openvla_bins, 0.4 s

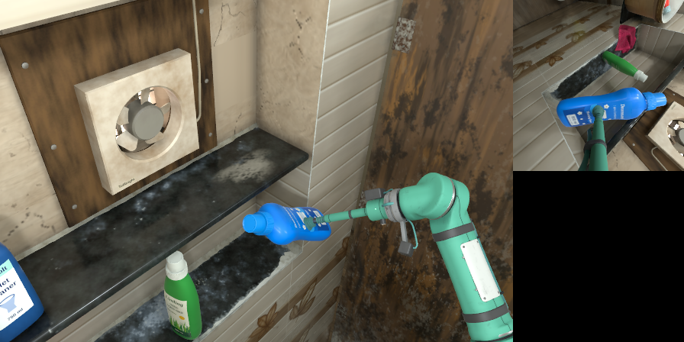R 117 121 1011, -78 22 59, -62 -9 -78, 0. Camera 1009, 1 -78 -62

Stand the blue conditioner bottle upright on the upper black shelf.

137 80 84 114 109 178 0
